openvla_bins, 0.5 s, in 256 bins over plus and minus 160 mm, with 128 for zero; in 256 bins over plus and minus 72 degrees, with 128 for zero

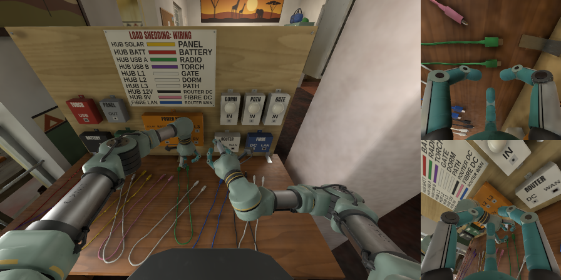R 23 27 550, -31 -56 77, 16 76 63, 31, tips 0 -24 146, 20 12 147, -20 12 147. L -121 123 770, 0 78 63, -63 -49 60, 36, tips 0 26 133, 22 -13 133, -22 -13 133. Base. Head 0 36. Camera 608, 0 -81 -59

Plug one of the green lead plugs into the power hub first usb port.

128 128 128 128 128 128 56 128 128 128 128 128 128 128 128 128 126 128 128 128 128 128 65 128 128 128 128 128 128 128 128 128 128 128 128 128 128
